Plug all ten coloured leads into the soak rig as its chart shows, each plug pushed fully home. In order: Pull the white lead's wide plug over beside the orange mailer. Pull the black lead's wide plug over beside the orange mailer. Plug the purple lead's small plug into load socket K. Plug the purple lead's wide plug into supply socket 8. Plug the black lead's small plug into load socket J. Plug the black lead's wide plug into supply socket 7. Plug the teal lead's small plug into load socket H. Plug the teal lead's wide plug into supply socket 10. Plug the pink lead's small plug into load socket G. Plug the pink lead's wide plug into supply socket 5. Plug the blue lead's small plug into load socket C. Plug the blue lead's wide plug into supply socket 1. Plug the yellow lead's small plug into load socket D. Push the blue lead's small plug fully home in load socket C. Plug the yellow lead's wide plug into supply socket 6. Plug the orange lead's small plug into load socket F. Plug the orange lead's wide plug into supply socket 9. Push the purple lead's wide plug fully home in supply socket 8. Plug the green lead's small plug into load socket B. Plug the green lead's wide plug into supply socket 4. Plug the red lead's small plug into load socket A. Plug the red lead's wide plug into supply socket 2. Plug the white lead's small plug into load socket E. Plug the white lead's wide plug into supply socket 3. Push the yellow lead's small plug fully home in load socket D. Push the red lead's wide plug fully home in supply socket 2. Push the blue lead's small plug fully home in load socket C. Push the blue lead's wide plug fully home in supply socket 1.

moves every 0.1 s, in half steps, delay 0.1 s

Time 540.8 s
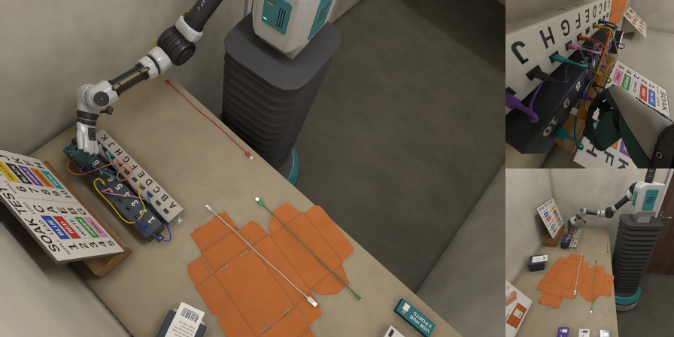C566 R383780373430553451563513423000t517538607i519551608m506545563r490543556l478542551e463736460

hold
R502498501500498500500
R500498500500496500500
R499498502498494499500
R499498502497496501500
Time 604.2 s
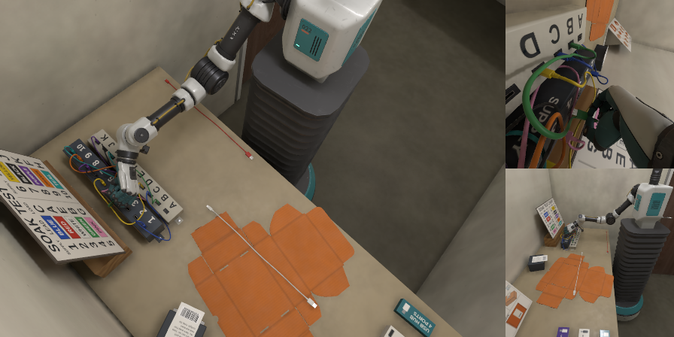C566 R419780338435546440569502427000t517539606i519552608m507544565r490543557l478541552e491739436

hold
hold
R505496504493496506500
R506498507485492512500
R509500512479492518500
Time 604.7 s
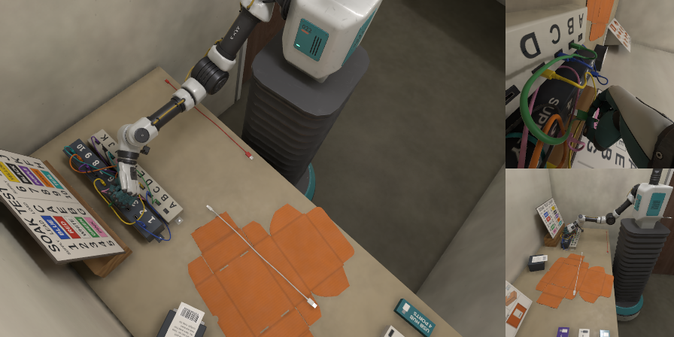C566 R420780338434544439569502428000t517539606i519552608m507544565r490543557l478541552e491740437

R510500512477492517500
R510498512481496506500
R509498512489498496500
R505498508495500492500r500500501
Rm500500501r500499501l500500501
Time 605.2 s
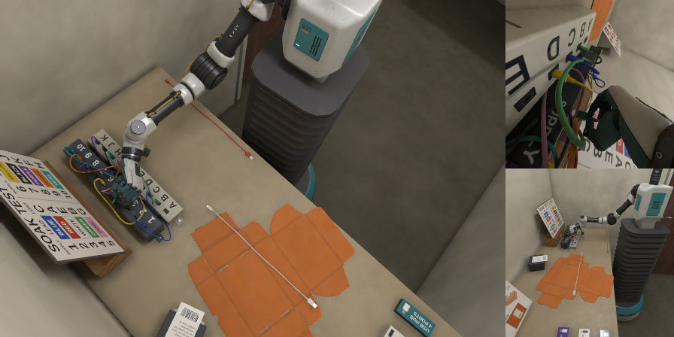C566 R421779340434529430572497431000t516538606i519552608m507544565r490543557l478541552e490741443

Rr500499502
Rm500500502l500500502
Rr500500502
Rm500500502l501499501
hold
R505500504499504496500
R505500508498510489500
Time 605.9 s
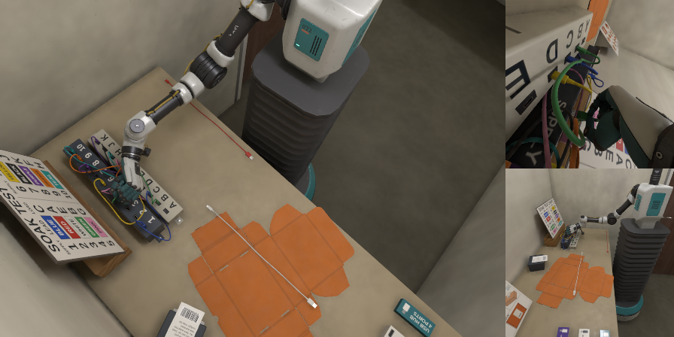C566 R421779340435530430572494431000t516538606i519552608m507544568r490542560l479540554e490741443

R505502510497512486500
R502502511496512488500
R503502510496510492500
Rt502506497i501494497m500500499r500500499l500501499
hold
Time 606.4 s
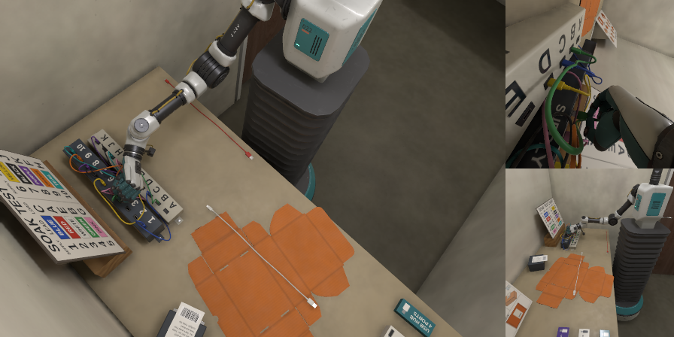C566 R421780342432533434566487426000t516538606i519552608m507544568r490542560l479540554e492743445

Rt502507496i501493496m500500498r500500498
Rt502508495i501492495m500500498r500501498l500500499
hold
Rt503509495i502491495m500501498r500501498l500501498
hold
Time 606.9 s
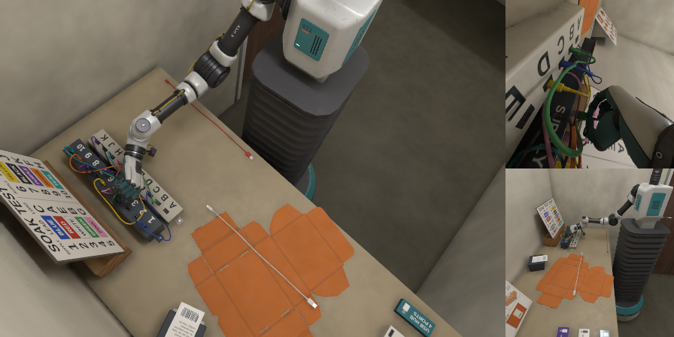C566 R421780342432533435565486425000t517538607i521552608m507544565r490543558l478541553e492744446

R502502501
R502500501500502500500t503511494i502490494m500500498r499500499
R502502501500504500500t503512493i502489493
R504506501500508500500
R504510501
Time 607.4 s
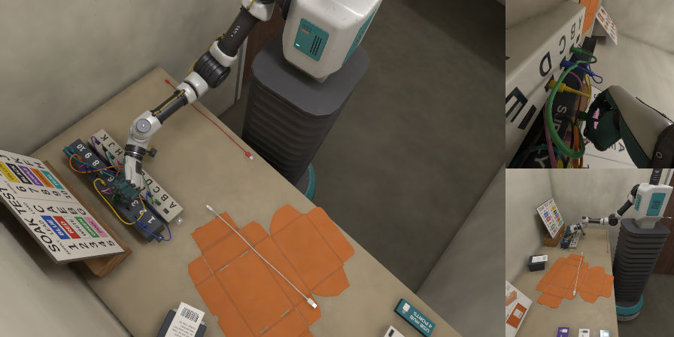C566 R421780342431533436564486424000t516538607i520552608m507545563r489543556l478542551e493744446

R503516503
R502520505
R500524506
R502528507
R501528504
